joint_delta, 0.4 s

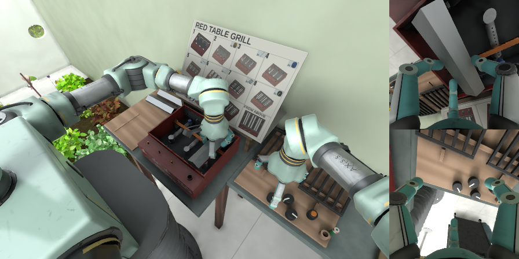R joints 103 49 -113 107 -112 89 -50, 479 -271 101, 0 0 -100, -18 -98 0, 127, tips 0 -72 146, 62 36 146, -62 36 147. L joints 83 8 -86 93 -132 111 138, 465 -44 98, -1 -4 -100, 0 100 -4, 54, tips 0 44 146, 26 -17 140, -26 -17 140. Torso joints 397. Base. Camera 147 -286 676, 44 47 -77, 67 -74 -7

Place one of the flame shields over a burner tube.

R500500500500500500500501t500501500i500500500m500500500 L486502499498493489506485t500483496i499511498m502512497
